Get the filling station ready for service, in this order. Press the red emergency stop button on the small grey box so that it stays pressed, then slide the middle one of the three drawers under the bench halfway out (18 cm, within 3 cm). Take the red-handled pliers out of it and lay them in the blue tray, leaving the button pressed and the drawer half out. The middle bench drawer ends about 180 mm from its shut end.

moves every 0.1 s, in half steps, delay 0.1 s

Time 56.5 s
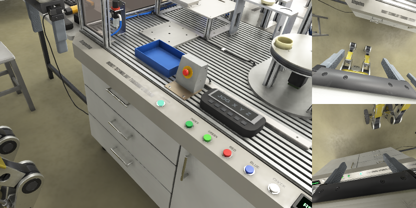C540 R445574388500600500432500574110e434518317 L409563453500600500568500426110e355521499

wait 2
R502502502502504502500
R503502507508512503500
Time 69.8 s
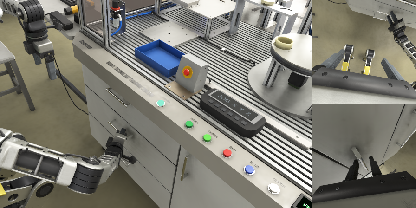C540 R475728464509532594470591472029e461661360 L409640453500600500568500426110e355599499

hold
R495504495
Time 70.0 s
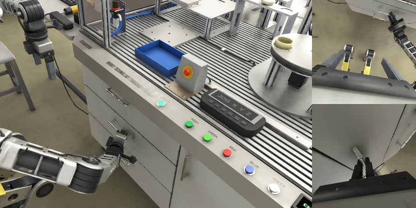C540 R475727464509531595470591473010e461661360 L409640453500600500568500426110e355599499

R479504480
R458504461
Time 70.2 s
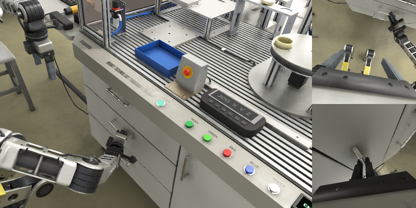C540 R475727463509531595470592473010e461661358 L409641453500600500568500426110e355599499

R442504446
R436504441e489498444
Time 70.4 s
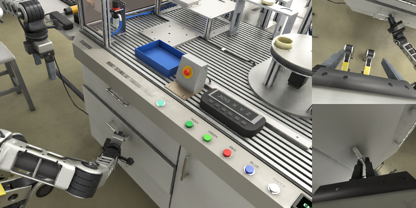C540 R471727460509531595470592473010e461661355 L409641453500600500568500426110e355599499

R436504441e490494450
R436504441
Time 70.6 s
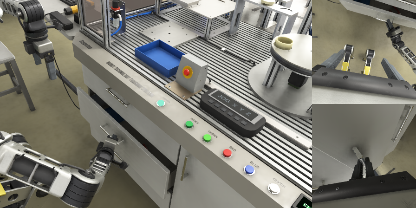C540 R465727454510531595470592473010e459661349 L409641453500600500568500426110e355599499

R436504441
R437504439
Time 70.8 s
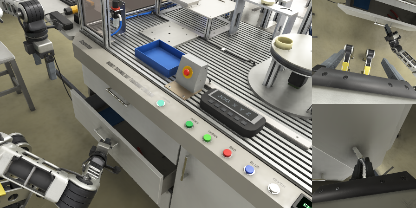C540 R457727447510531594470592473010e458661341 L409641453500600500568500426110e355599499

R437504439
R438504442
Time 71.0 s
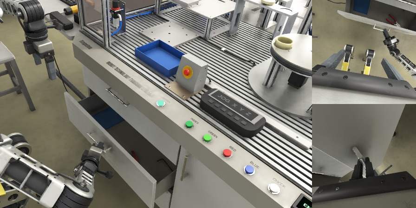C540 R452727443510531595470592473010e457661339 L409641453500600500568500426110e355599499

R444504445
R451504452
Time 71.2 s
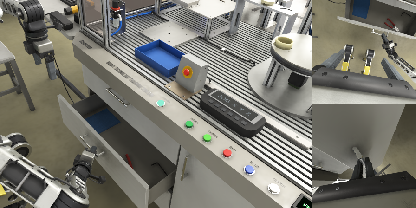C540 R444727436509531595470592473010e454660333 L409641453500600500568500426110e355599499

R470504469
hold
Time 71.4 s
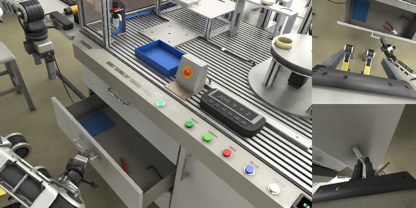C540 R440727431509531595470592473010e453660331 L409641453500600500568500426110e355599499

hold
hold
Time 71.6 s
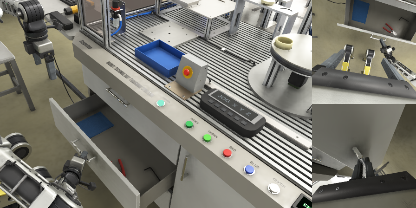C540 R439727431509531595470592473010e453660331 L409641453500600500568500426110e355599499

R501504496498500500520
hold
hold
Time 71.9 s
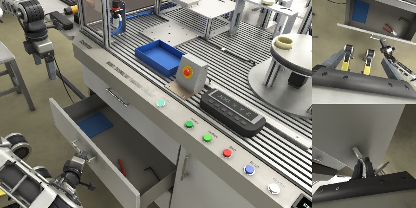C540 R439727431509531595470592473013e453660331 L409641453500600500568500426110e355599499

hold
R496496485
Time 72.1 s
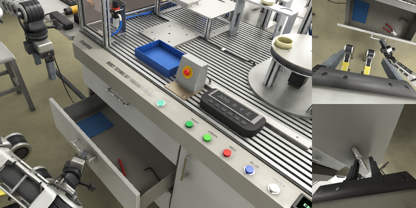C540 R439728430509532594470591472030e453659331 L409641453500600500568500426110e355599499

R490488460
R496466447500504498500
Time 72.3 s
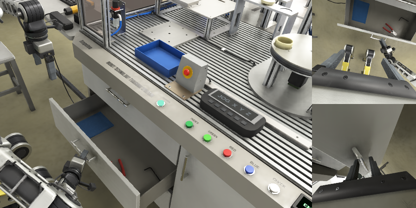C540 R439727429509532594471591472030e453659330 L409641453500600500568500426110e355599499

R516436452501512494500
R534416463498520490500
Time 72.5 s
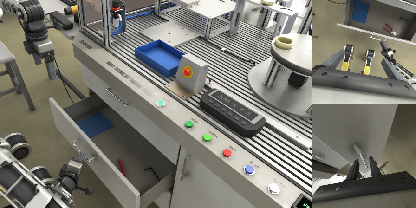C540 R439724423510532594471591472030e451655325 L409641453500600500568500426110e355599499

R545408471496524489500
R549418483493524493500
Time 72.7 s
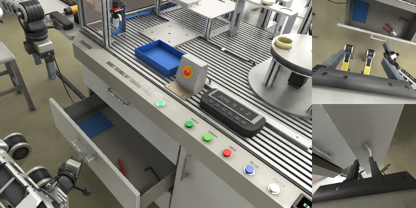C540 R443713418521533592472592474030e447644316 L409641453500600500568500426110e355599499

R549440498486520500500
R547460507481518505500
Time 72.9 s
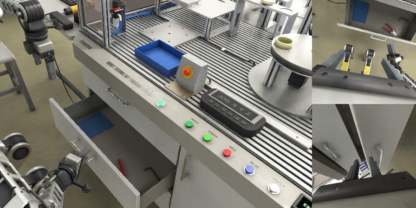C540 R448706417528534590472592474030e446642314 L409641453500600500568500426110e355599499

R543478513480516511500
R536492518479514515500
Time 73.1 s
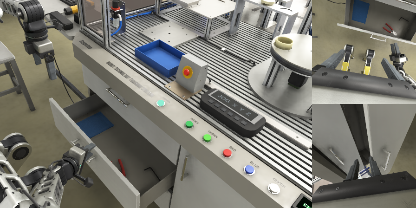C540 R453701418533540585469590469030e444639312 L409641453500600500568500426110e355599499

R533498521477512515500
R535500524475512516500
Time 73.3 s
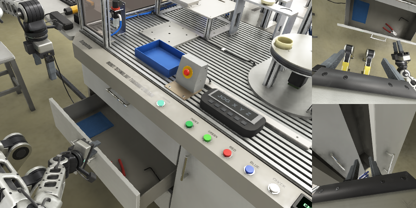C540 R457700420535548580463586464030e445639313 L409641453500600500568500426110e355599499

R537502524475514516500
R541502523473514518500e537506546
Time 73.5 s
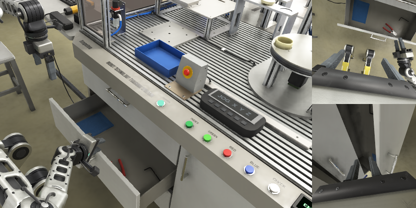C540 R462700423536559572455579457030e450641318 L409641453500600500568500426110e355599499

R541500525471514520500e542500555
R541498525471516520500e543496563
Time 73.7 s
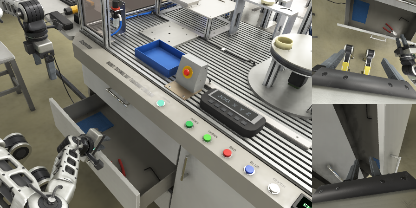C540 R465700425536566566450573454030e452641321 L409640453500600500568500426110e355599499

R539500524471516520500e540498567
R539502524471516520500
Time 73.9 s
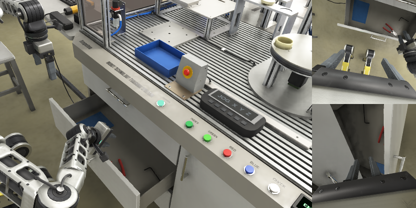C540 R470700429534578553440561448030e458641331 L409640453500600500568500426110e355599499

R535510522471516520539
R527524518473516520500
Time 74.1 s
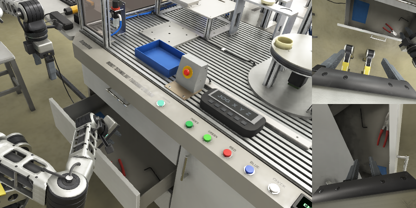C540 R474700431531584545435554446030e460641335 L409640453500600500568500426110e355599499

R520544513473514518500
R511570508471514518500
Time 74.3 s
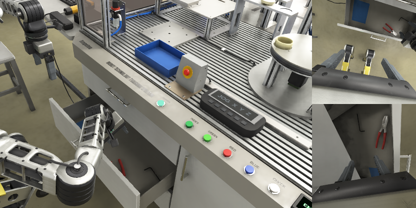C540 R477703433526591532427540445069e464641347 L409641453500600500568500426110e355599499

R502590502471516518500
R496604499473516518500e507530572
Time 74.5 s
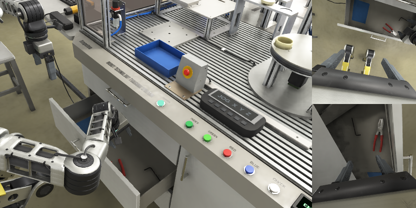C540 R478712434521596520422529445069e465645355 L409641453500600500568500426110e355599499

R492608497473514518500
R492606497473514518500
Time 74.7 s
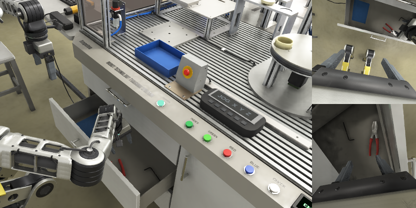C540 R478720434517598511418520446069e465646359 L409641453500600500568500426110e355599499

R491600495473514518500
R491582495473514516500
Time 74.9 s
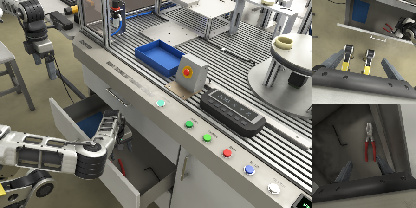C540 R477732434511599500414509449069e464651367 L409641453500600500568500426110e355599499

R491564495475514514500
R493544495480512513500
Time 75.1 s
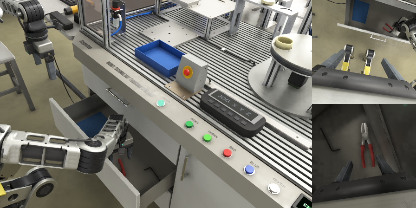C540 R476743433503599487411496455069e461658378 L409641453500600500568500426110e355599499

R493528495484508510500
R496512499491504505500
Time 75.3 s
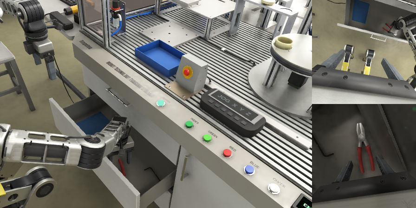C540 R475747432497598480409489459069e459661382 L409641453500600500568500426110e355599499

R498504500
hold
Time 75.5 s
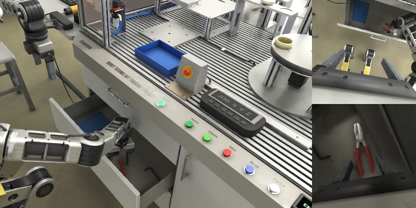C540 R474748432496597477409487460069e459661383 L409641453500600500568500426110e355599499

hold
R507504495501500494518
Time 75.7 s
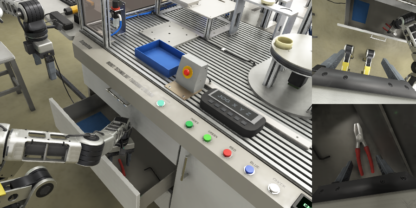C540 R474748432496597477409487460069e459661383 L409641453500600500568500426110e355599499

R511508492500500490500
R512510488500502488500
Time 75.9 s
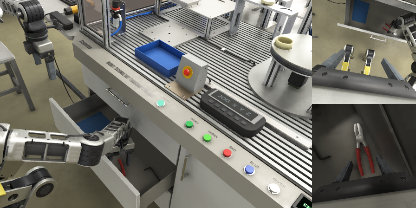C540 R475749432497597477409488460079e459661383 L409641453500600500568500426110e355599499

R510512487500502488500
R510518487500502488500
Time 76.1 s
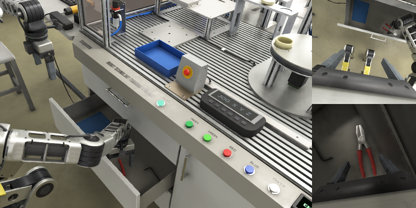C540 R476750430503597477408493461087e459662381 L409641453500600500568500426110e355599499

R507526493499500492500
R505530495499500496500
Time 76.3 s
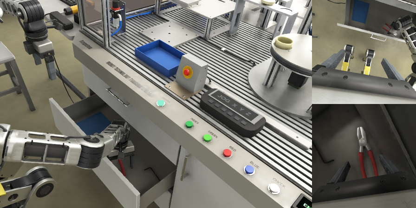C540 R477751429506597477408497461087e459662381 L409641453500600500568500426110e355599499

R502528498
R500518500
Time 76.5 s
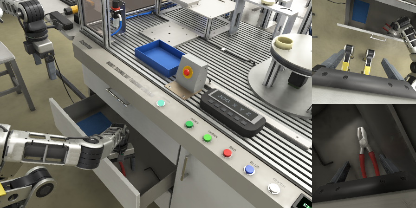C540 R478756429508597477408498461087e458664382 L409641453500600500568500426110e355599499

hold
hold
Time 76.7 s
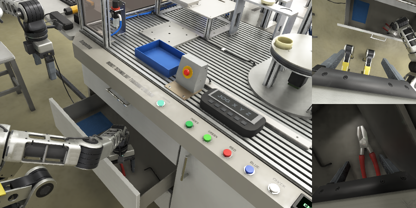C540 R478756429508597477408498462086e457665382 L409640453500600500568500426110e355599499

R498504500502500502460
R498504500502498502460
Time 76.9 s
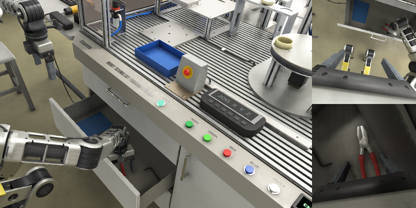C540 R478756429508597477408499462086e458665382 L409641453500600500568500426110e355599499

R498504500500498502460
R498504500498500502460
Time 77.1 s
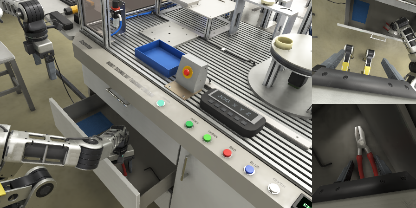C540 R478757429509597478408499461051e458665382 L409641453500600500568500426110e355599499

R498500500500500502490
R500480502500500502490e509482497
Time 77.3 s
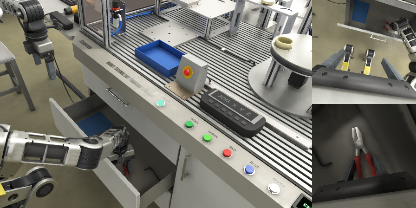C540 R478757429509597477408499461050e458665382 L409641453500600500568500426110e355599499

R503454505500498500490
R512428512505490491500
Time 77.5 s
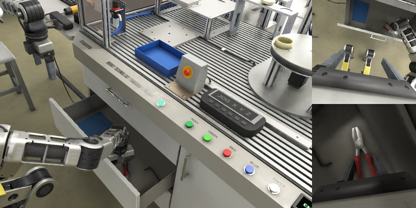C540 R478754429508597477408499461050e459662381 L409641453500600500568500426110e355599499

R514414514511484483500
R508404513513482482500
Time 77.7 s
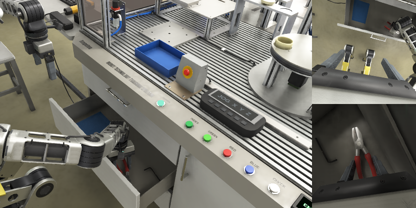C540 R479748430512597479409502458050e461659380 L409641453500600500568500426110e355599499

R501400508511480480500
R493398503511478480500e515442454
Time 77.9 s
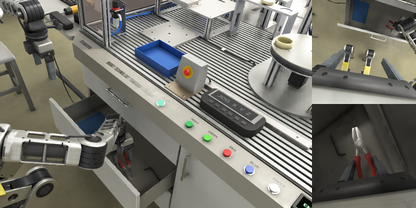C540 R480735432522597487414513451050e464651372 L409641453500600500568500426110e355599499

R488398500511480480500
R486398498511482481500
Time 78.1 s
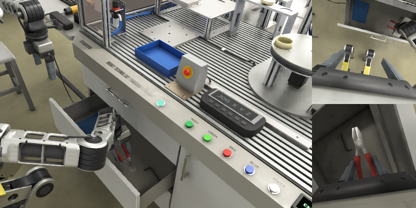C540 R479724432530595494420522445050e466644367 L409641453500600500568500426110e355599499

R486402498511482481500
R488416498510484485500
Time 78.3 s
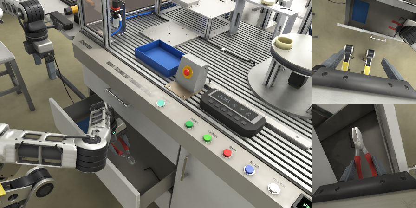C540 R478716432536593498424528442050e466642364 L409641453500600500568500426110e355599499

R492436501508488489500
R496464499503494492500
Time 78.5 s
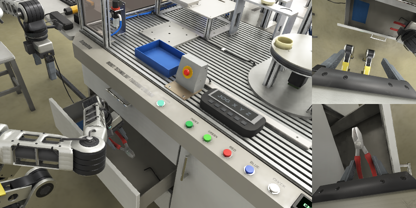C540 R476705431542591506430536438050e466638358 L409641453500600500568500426110e355599499

hold
hold
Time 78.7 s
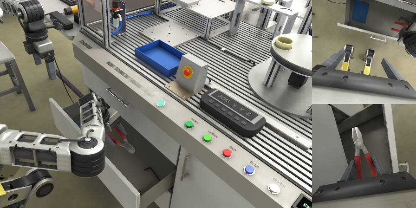C540 R476702431544590508432538437050e466637358 L409641453500600500568500426110e355599499

hold
R496470497500498500500
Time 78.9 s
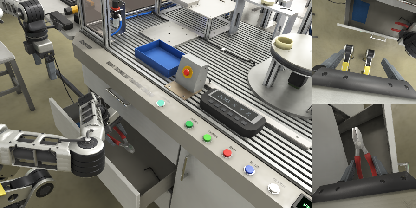C540 R476702431544590507432538437050e466637358 L409641453500600500568500426110e355599499

R493436495502498498500
R491410493505500497500e497462483
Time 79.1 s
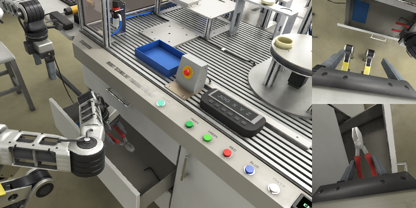C540 R475698431544590508433539437050e466636357 L409641453500600500568500426110e355599499

R489402492503500496500e497458481
R489394492505498497500e493454483
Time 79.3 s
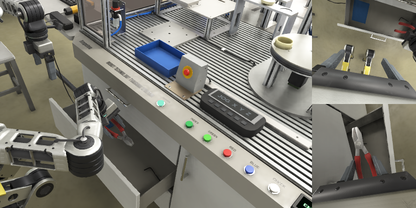C540 R474688430545589509433541437050e466633355 L409640453500600500568500426110e355599499

R491394495505498497500
R494390497505498497500
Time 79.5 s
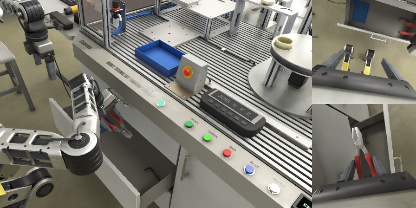C540 R473677429546588512435542437050e465628353 L409641453500600500568500426110e355599499

R494390501505498495500
R495392503505500495500
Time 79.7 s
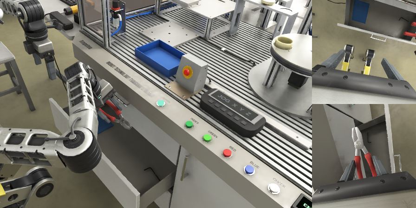C540 R472662429547587514436545438050e464622352 L409640453500600500568500426110e355600499

R497392504505498495500
R497392504507498495500
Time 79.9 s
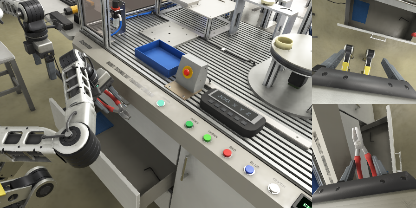C540 R472650429549586516437547438050e463618352 L409641453500600500568500426110e355600499

R499392506507498493500e491456509
R504394515507498493500e489452517
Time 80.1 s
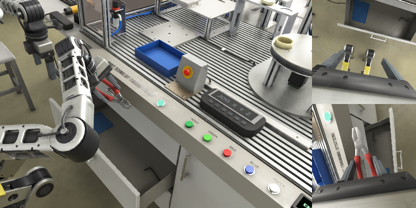C540 R472639430551584519439550439050e462614353 L409641453500600500568500426110e355599499

R514398525507498493500
R532414541507498493500
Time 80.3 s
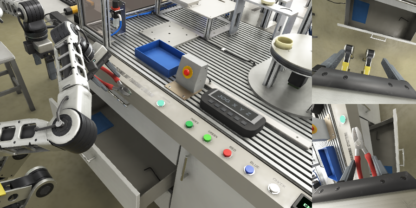C540 R473628432552583521440553440050e461609356 L409641453500600500568500426110e355599499

R550432558507498493500
R562460572507498493500
